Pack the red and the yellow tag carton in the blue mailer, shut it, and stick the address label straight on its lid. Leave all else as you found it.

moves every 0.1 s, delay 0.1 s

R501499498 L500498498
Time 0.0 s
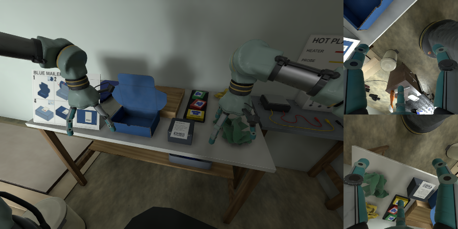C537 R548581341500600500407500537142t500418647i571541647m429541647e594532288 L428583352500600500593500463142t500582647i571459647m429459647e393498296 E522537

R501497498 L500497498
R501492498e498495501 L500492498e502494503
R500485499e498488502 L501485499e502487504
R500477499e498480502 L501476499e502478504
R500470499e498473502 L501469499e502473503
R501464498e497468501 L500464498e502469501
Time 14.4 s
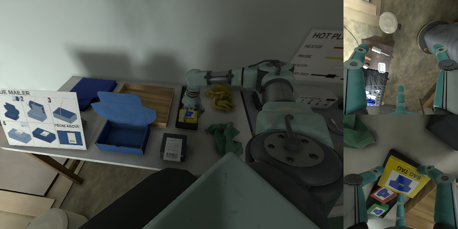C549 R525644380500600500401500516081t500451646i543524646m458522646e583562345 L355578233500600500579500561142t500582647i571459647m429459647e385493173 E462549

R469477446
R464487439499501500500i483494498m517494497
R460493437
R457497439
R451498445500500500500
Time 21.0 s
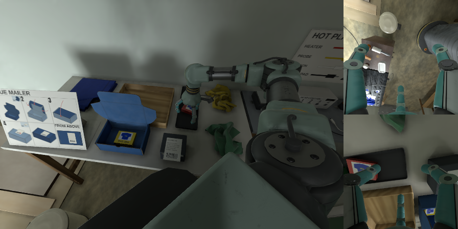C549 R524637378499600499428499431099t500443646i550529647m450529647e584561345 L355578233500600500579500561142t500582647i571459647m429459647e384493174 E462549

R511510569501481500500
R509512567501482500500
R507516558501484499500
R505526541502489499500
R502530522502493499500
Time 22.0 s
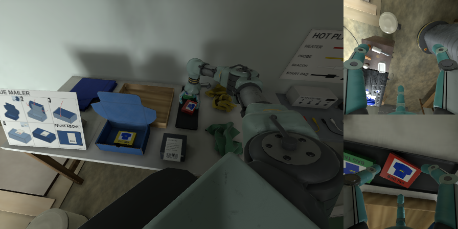C549 R530651411500600500452500412099t500443646i550529647m450529647e562571351 L355578233500600500579500561142t500582647i571459647m429459647e385493173 E462549

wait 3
R500498499
R500498499
hold
hold
R501510503t500497500i503501500m497501500
R502521506
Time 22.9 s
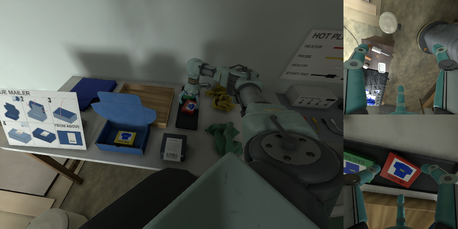C549 R530651412500600500452500412099t500443646i550529647m450529647e562572351 L355578233500600500579500561142t500582647i571459647m429459647e385493173 E462549

R502530506500499500500m498501500
R501530503
R501522500
hold
hold
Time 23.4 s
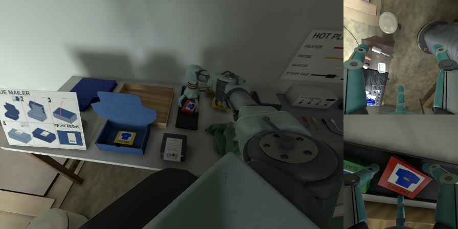C549 R531661414500600500453500412104t500440646i552530647m448530647e553577351 L355578233500600500579500561142t500582647i571459647m429459647e385493173 E462549

Rt500506500i496498500m503498500
Rt500514500i490494500m510494500
Ri490494500m510494500
Rt500508500i491495500m509495500
Ri496498500
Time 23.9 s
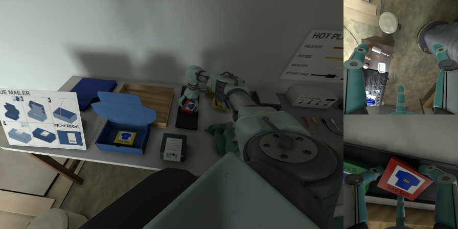C549 R531662414500600500453500412084t500452647i545525647m456525647e553578351 L355578233500600500579500561142t500582647i571459647m429459647e385493173 E462549

Rt500494500i495498499m505498499
Rt500499500i489494499m510495499
Rt500505500i485492498m515492498
Rt500506500i485493498m515493498
R500493498
R500488498
R500480499
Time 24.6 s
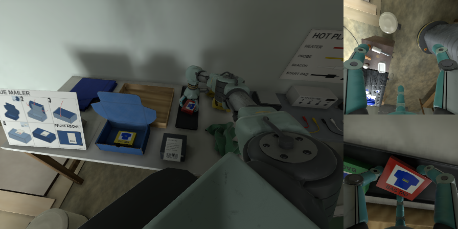C549 R531662414500600500453500412082t500450647i543522646m457522647e553578351 L355578233500600500579500561142t500582647i571459647m429459647e385493173 E462549

R501475499
R501469499e511482504
R501468498
R501475498
hold
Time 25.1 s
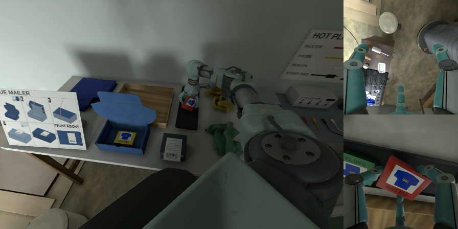C549 R530652414500600501453501412081t500450647i543522646m457522647e558573351 L355578233500600500579500561142t500582647i571459647m429459647e385493173 E462549

hold
Rm515495498
hold
hold
R500481498i485495498 Lt500497501i496502502m504502502
R500466495500501501500 Lt500490503i487507504m513507504
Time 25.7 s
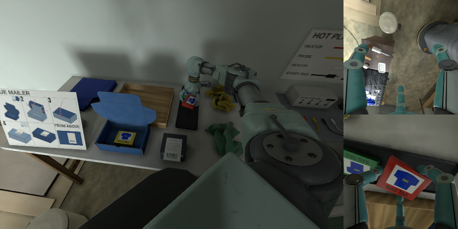C549 R531649413500600500453500412081t500450647i543522646m458522647e560571352 L355578233500600500579500561142t500582647i571459647m429459647e385493173 E462549

R498458481500505501500 Lt500496501i497502501m503502501
R497463464500509500500 Lt500488503i484509504m516509504
R494474446499513500500 Lt500501498i502499497m498499497
R493485434499515500500 Lt500501498
R491493427499517500500 Lt500502497i505497496m495497496
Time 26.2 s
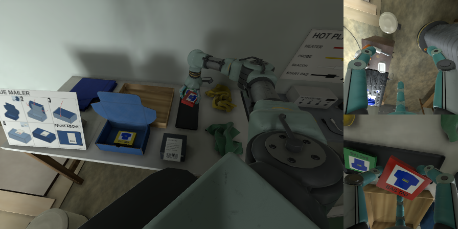C549 R529637405500600501446501416081t500450647i543522646m457522647e572564350 L355578232500600500579500561121t500571649i558466650m442466650e385493173 E462549

R489497424499518500500t500505499 Lt500498500i499501500m501501500
R484498424499518500500m515496498 Lt500486502i483510503m517510503
R480499425499519500500 Lt500494500i497502500m503502500
R473499427499519500500i485496498 Li500500499m500500499
R468499430499519500500m515495498e491500505 Li503498497m497498497
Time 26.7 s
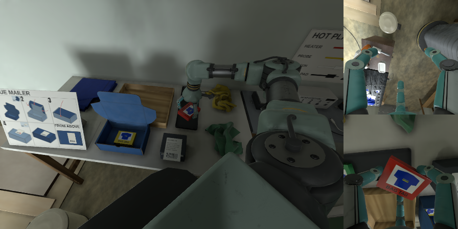C549 R524635377500600501428501431081t500450646i543522646m458522647e585560344 L355578233500600500579500561110t500565648i554469649m446469649e384493174 E462549

R462498434499519500500 Lt500500499
R456497438499519500500 Lt500497499i498501499m502501499
R449497446499519500500 Lt500496500i496502501m504502501
R442498454499520500500 Lt500487501i485509501m515509501
R435498466500520500500 Lt500496500i496503500m504503500
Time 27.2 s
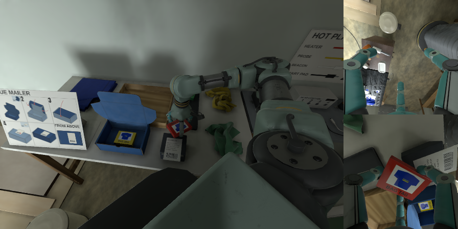C549 R509635351500600500413501452081t500450646i543522646m458522647e577561348 L355578233500600500579500561113t500564646i556468647m444468647e384493174 E462549

R431499475500521500500 Li497502499m503502499
R428499487500520500500 Lt500502499
R427500495500520500500 Lt500499500i499500500m501500500
R426500502500519501500 Lt500496500i498501500m502501500
R426500507500519501500 Lt500494500i493504500m507504500
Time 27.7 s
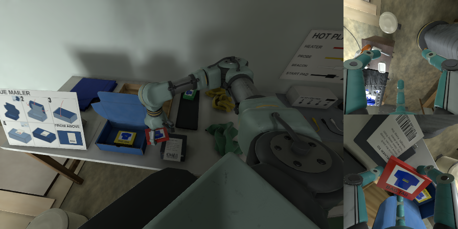C549 R482635342501600500403501477081t500450646i543522646m458522647e549564355 L355578233500600500579500561099t500559646i549472647m451472647e385493174 E462549

R426500510500518501500 Lt500485499i481511498m519511498
R427500512500518501500m515496498 Lt500496500i497502500m503502500
R430500512500517501500 Li501500500m499500500
R435501512500516501500 Lt500499501i504498501m496498501
R451500509501512501500 Lt500499500i502498500m498498500
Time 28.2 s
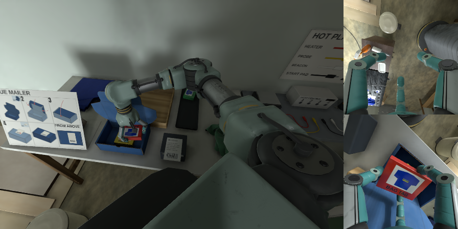C549 R452636346501600499400501503081t500450646i543522646m458522647e521565353 L355578233500600500579500561080t500550646i540477646m460477646e385493174 E462549

R472499505 Li501499500m499499500
R490498502501503501500
R499498501
hold
hold
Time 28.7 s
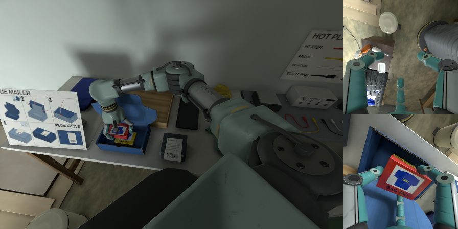C549 R439636349500600500401500513081t500450646i543522646m458523647e509565350 L355578233500600500579500561082t500549647i543475647m457475647e386493173 E462549

hold
hold
R502499499 L502498499
R503499499i484496498
hold
